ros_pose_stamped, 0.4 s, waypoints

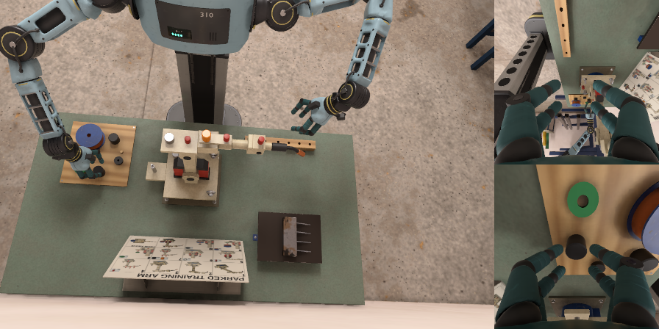R 409 -357 58, 0 21 -98, -100 -1 0, 36, tips 19 -26 131, 19 26 131, -19 26 131, -19 -26 131. L 276 352 320, 0 -50 -86, 100 0 0, 44, tips 18 31 131, 19 -30 131, -19 -31 131, -19 30 131. Base. Camera 797 96 1325, -33 9 -94, -5 99 11
right_pose: {position: {x: 0.4086, y: -0.3573, z: 0.0577}, orientation: {x: -0.708, y: 0.698, z: 0.073, w: 0.076}}
right_gripper: {position: 0.0360}
right_thumb: {thumb_x: 0.0187, thumb_y: -0.0262, thumb_z: 0.1312}
right_index: {index_x: 0.0186, index_y: 0.0260, index_z: 0.1310}
right_middle: {middle_x: -0.0186, middle_y: 0.0260, middle_z: 0.1311}
right_ring: {ring_x: -0.0186, ring_y: -0.0256, ring_z: 0.1313}
left_pose: {position: {x: 0.2756, y: 0.3520, z: 0.3203}, orientation: {x: 0.684, y: 0.681, z: -0.184, w: 0.185}}
left_gripper: {position: 0.0444}
left_thumb: {thumb_x: 0.0184, thumb_y: 0.0306, thumb_z: 0.1308}
left_index: {index_x: 0.0186, index_y: -0.0300, index_z: 0.1308}
left_middle: {middle_x: -0.0186, middle_y: -0.0305, middle_z: 0.1305}
left_ring: {ring_x: -0.0186, ring_y: 0.0301, ring_z: 0.1306}
base: {forward: 0.0000, left: 0.0000, turn_left: 0.000}

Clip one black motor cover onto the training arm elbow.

right_pose: {position: {x: 0.4090, y: -0.3563, z: 0.0279}, orientation: {x: -0.709, y: 0.698, z: 0.071, w: 0.072}}
right_gripper: {position: 0.0268}
right_thumb: {thumb_x: 0.0187, thumb_y: -0.0212, thumb_z: 0.1312}
right_index: {index_x: 0.0186, index_y: 0.0210, index_z: 0.1310}
right_middle: {middle_x: -0.0186, middle_y: 0.0210, middle_z: 0.1311}
right_ring: {ring_x: -0.0186, ring_y: -0.0196, ring_z: 0.1313}
left_pose: {position: {x: 0.2756, y: 0.3522, z: 0.3202}, orientation: {x: 0.684, y: 0.681, z: -0.184, w: 0.185}}
left_gripper: {position: 0.0448}
left_thumb: {thumb_x: 0.0184, thumb_y: 0.0304, thumb_z: 0.1307}
left_index: {index_x: 0.0186, index_y: -0.0304, index_z: 0.1308}
left_middle: {middle_x: -0.0186, middle_y: -0.0308, middle_z: 0.1306}
left_ring: {ring_x: -0.0186, ring_y: 0.0304, ring_z: 0.1306}
